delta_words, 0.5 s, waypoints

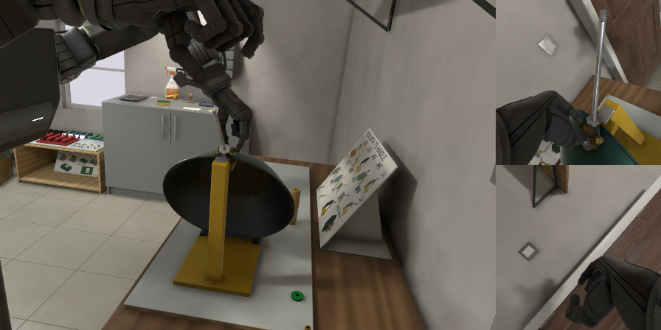R -7 30 354, 63 77 -10, 76 -64 -12, 10, tips 14 23 90, 14 56 92, 5 36 62, -9 34 55, -18 33 50. L -16 221 742, -1 100 0, -90 -1 43, 5, tips 12 -27 105, 13 -53 106, 5 -37 59, -8 -34 52, -18 -33 47. Base. Camera 538, 3 33 94, 100 -8 0

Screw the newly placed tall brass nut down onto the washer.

R right 1 down 1 tipaway 0t500500500i500500500m500500499r500500500l500500499 L right 1 up 1 ccw 21 tipright 1 close 1t500501500i500501500m500500502r500501503l501500502 B500500500
